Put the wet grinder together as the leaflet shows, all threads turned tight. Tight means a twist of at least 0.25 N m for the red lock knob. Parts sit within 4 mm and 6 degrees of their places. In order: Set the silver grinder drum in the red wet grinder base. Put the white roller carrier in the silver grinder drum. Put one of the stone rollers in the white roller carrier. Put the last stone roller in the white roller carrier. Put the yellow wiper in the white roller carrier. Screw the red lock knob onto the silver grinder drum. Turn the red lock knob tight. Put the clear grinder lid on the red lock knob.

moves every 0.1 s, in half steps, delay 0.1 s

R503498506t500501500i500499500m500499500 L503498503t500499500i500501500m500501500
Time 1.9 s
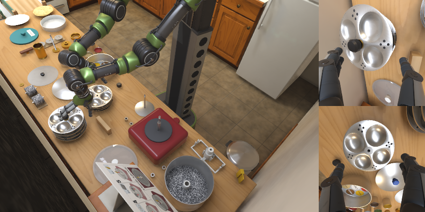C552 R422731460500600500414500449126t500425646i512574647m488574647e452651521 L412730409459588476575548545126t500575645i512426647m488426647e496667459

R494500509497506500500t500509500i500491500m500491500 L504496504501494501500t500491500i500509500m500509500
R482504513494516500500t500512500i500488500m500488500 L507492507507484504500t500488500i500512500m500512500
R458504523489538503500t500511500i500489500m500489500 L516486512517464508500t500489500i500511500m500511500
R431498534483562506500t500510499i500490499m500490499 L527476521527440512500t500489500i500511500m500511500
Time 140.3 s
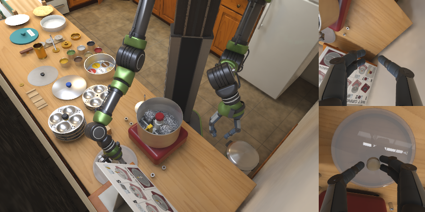C552 R463753359500600499413500548033t500474645i512525646m488524647e480659438 L570678358489594467595501470028t500523646i512477647m488478646e594668449

Rt500504500i500496500m500495500
Rt500504500i500496500m500501500
Rt500504500i500496500m500502500
Rt500499500i500496500
Rt500506498i500496499m500493498
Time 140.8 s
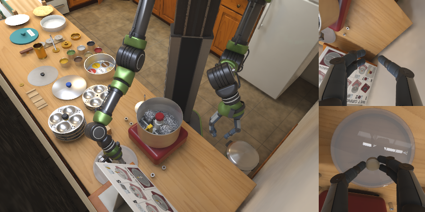C552 R463753359500600499413500548026t500479646i512521647m488523647e480659438 L570678358489594467595501470028t500523646i512477647m488478646e594668449

Rt500519492i500486495m500483495
Rt500524489i500482493m500479493
Rm500482494
R500486503i500482493m500482493
R497470506
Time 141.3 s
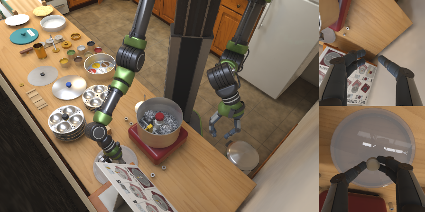C552 R463754359500600499413500549022t500481644i512519646m488520646e480659438 L570678358489594467595501470028t500523646i512477647m488478646e594668449

R483442517
R466414529
R454390539
R451378542500502500500t500524489i500479492m500479492
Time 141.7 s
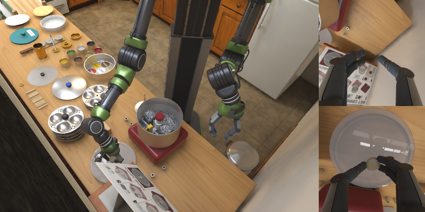C552 R459745361500600499412501548021t500481644i512519646m488520646e481662443 L570678358489594467595501470028t500523646i512477647m488478646e594668449

R468366533503508500500t500527486i500477490m500476490
R486352523503516500500t500530484i500474489m500474489
R507338515503524500500
R523328517501528499500
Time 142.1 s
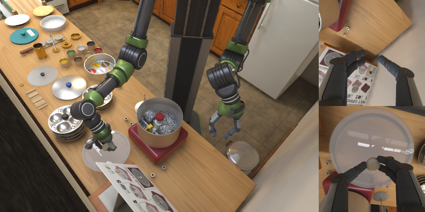C552 R454724365500600499415501553021t500482644i512519646m488520646e481666450 L570678358489594467595501470028t500523646i512477647m488478646e594668449

R541326523501528499500
R563334533501528499500
R594362547501524499500
R623392560500518500500
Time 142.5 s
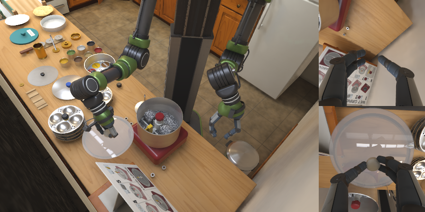C552 R460697369501600500424501565021t500482644i512519646m488520646e484668453 L570678358489594467595501470028t500523646i512477647m488478646e594668449

R647428570500512500500
R661456578501508501500
R667478581
R667494584500504500500
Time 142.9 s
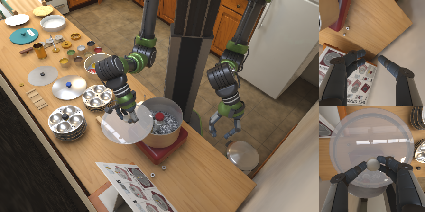C552 R482686379500600500429500570021t500482644i512519646m488520646e493673461 L570678358489594467595501470028t500523646i512477647m488478646e594668449

R657510583
R643522577499504499500
R608528561499504499500
R574528544501506499500
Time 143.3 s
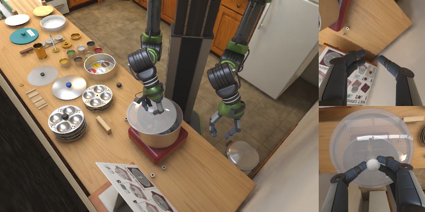C552 R507688391499600500430500572021t500482644i512519646m488520646e502677476 L570678358489594467595501470028t500523646i512477647m488478646e594668449

R540520525
hold
hold
hold
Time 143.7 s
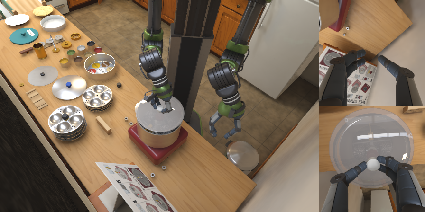C552 R513691395500600500432500573021t500482644i512519646m488520646e503678483 L570678358489594467595501470028t500523646i512477647m488478646e594668449

hold
Rt500529486i500474488
R501498504
R503506503500500503500
R504514504501500504500
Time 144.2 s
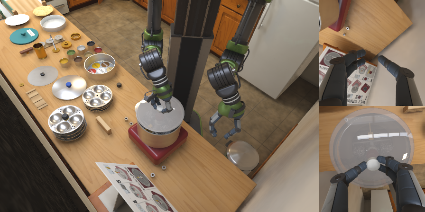C552 R513691395500600500432500573021t500482644i512519646m488520646e503678483 L570678358489594467595501470028t500523646i512477647m488478646e594668449

R504520504
R503522503503500503500
R503522503
R501520504
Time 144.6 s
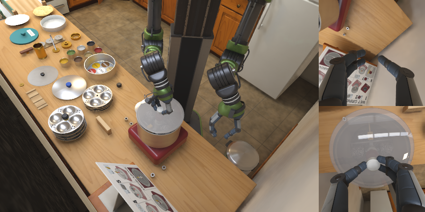C552 R514695396498600502432498573021t500482644i512519646m488520646e503678485 L570678358489594467595501470028t500523646i512477647m488478646e594668449

R501518504
R500514503
R501510501
hold
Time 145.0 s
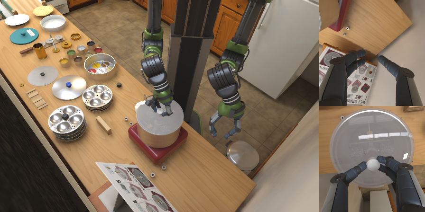C552 R514698396498600502432497573021t500482644i512519646m488520646e503678486 L570678358489594467595501470028t500523646i512477647m488478646e594668449

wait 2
Rt500522490i500479491m500479492
Rt500508498i500493498m500493498
Rt500499500i500501500m500501500
Rt500498500i500502500m500502500
Rt500497500i500503500m500503500
Rt500496500i500504500m500504500
Rt500494500i500505500m500504500
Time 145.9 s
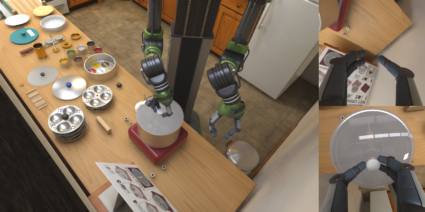C552 R514698396498600502432497573027t500479644i512522646m488523646e503678486 L570678358489594467595501470028t500523646i512477647m488478646e594668449

Rt500495501
hold
hold
hold
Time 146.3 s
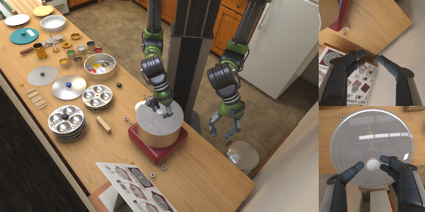C552 R514698396498600502432497573038t500472645i512527646m488527646e503678486 L570678358489594467595501470028t500523646i512477647m488478646e594668449

Rt500499500
hold
hold
hold
hold
R499500501
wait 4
R500482503
R501464501
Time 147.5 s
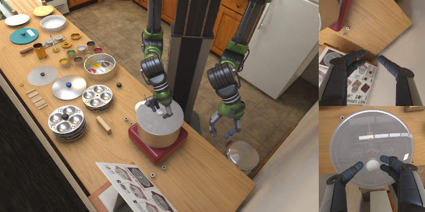C552 R514698396498600502432497573038t500472645i512527646m488527646e503678486 L570678358489594467595501470028t500523646i512477647m488478646e594668449

R500432497494498500500
R496410485489496500500
R484408451479496499500
R472420411472498500500
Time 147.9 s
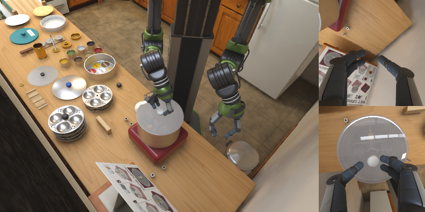C552 R513690395498600499431499573038t500472645i512527646m488527646e503678482 L570678358489594467595501470028t500523646i512477647m488478646e594668449

R460444375467500499500
R453466351465502499500
R450480345463504498500
R451490352466504498500
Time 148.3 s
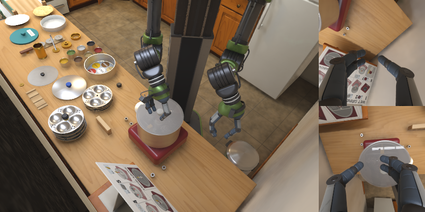C552 R508680377499599484431511572038t500472645i512527646m488527646e502676470 L570678358489594467595501470028t500523646i512477647m488478646e594668449

R460494383472504498500
R472496417479504499500
R484496454
R493498479
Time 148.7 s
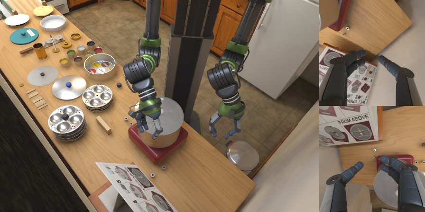C552 R501679356499595469433523570038t500472645i512527646m488527646e499673460 L570679358489594467595501470028t500523646i512477647m488478646e594668449

R498498493
hold
hold
hold
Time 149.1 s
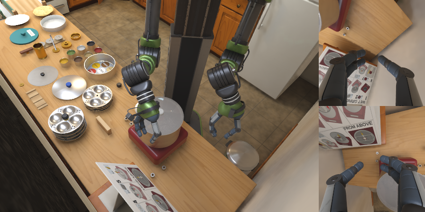C552 R500679353499594466433525570038t500472645i512527646m488527646e499673459 L570678358489594467595501470028t500523646i512477647m488478646e594668449

hold
hold
hold
hold
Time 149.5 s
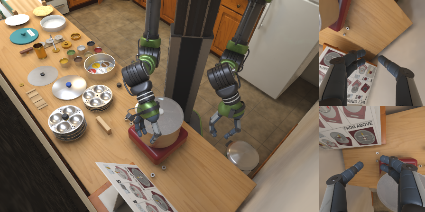C552 R500679353499594466433525570038t500472645i512527646m488527646e499673459 L570678358489594467595501470028t500523646i512477647m488478646e594668449

hold
hold
hold
hold
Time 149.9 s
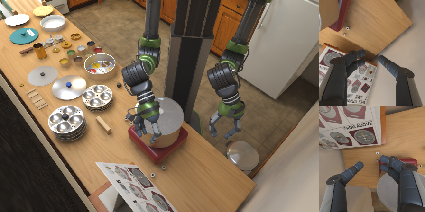C552 R500679353499594466433525570038t500472645i512527646m488527646e499673459 L570678358489594467595501470028t500523646i512477647m488478646e594668449

done
